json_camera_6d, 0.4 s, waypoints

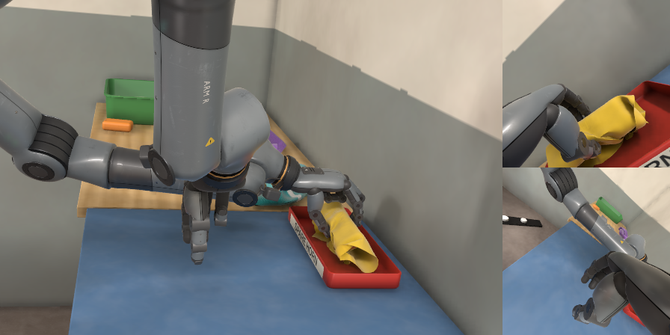R -74 102 853, -10 94 31, -14 -33 93, 40, tips 17 18 124, 26 75 124, 6 75 124, -13 40 67. L 174 102 1172, 41 83 38, -90 44 0, 38, tips 16 -13 124, 25 -67 126, 6 -67 125, -14 -43 56. Camera 494, 10 -95 -30
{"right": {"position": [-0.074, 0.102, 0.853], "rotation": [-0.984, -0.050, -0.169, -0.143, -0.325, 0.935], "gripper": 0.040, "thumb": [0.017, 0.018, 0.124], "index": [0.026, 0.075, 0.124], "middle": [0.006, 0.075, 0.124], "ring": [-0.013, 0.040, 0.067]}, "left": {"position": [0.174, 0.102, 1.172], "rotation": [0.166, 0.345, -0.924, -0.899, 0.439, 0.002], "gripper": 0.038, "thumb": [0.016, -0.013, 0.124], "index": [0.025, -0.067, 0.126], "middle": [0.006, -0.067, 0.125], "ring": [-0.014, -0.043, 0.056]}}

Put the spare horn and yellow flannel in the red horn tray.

{"right": {"position": [-0.075, 0.102, 0.852], "rotation": [-0.985, -0.050, -0.167, -0.142, -0.325, 0.935], "gripper": 0.040, "thumb": [0.017, 0.018, 0.124], "index": [0.026, 0.075, 0.124], "middle": [0.006, 0.075, 0.124], "ring": [-0.013, 0.040, 0.066]}, "left": {"position": [0.165, 0.117, 1.177], "rotation": [0.167, 0.313, -0.935, -0.966, 0.240, -0.092], "gripper": 0.024, "thumb": [0.019, -0.046, 0.116], "index": [0.024, -0.051, 0.120], "middle": [0.006, -0.053, 0.119], "ring": [-0.013, -0.041, 0.058]}}
